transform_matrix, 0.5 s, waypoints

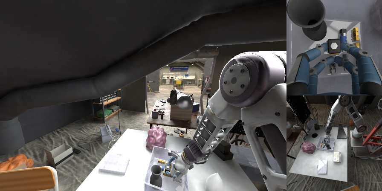R 815 164 782, 19 45 -87, 98 -8 18, 23, tips 19 -19 147, 18 20 147, -18 7 142, -18 -7 143. Base. Camera 332 212 1336, 95 23 -21, 24 -97 0
matrix: -0.010 0.981 0.195 0.815 0.887 -0.081 0.455 0.164 0.462 0.177 -0.869 0.782; gripper: 0.023; thumb: 0.019 -0.019 0.147; index: 0.018 0.020 0.147; middle: -0.018 0.007 0.142; ring: -0.018 -0.007 0.143
base: 0.000 0.000 0.000

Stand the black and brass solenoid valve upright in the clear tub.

matrix: -0.012 0.980 0.198 0.816 0.891 -0.079 0.447 0.164 0.454 0.181 -0.872 0.777; gripper: 0.008; thumb: 0.019 -0.011 0.143; index: 0.018 0.009 0.143; middle: -0.018 0.008 0.142; ring: -0.018 -0.007 0.142
